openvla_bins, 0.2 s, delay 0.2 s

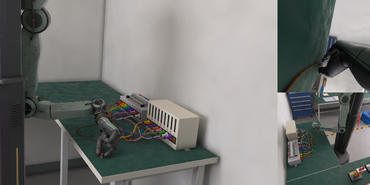R -157 263 1485, -34 69 -64, 92 12 -36, 9, tips 19 36 149, 21 76 151, 8 52 90, -13 48 80. Base. Camera 663, 8 -96 -26

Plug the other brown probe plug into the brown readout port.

128 128 128 128 128 128 16 128 130 128 128 126 128 128 128 128 128 128 128 128 128 128
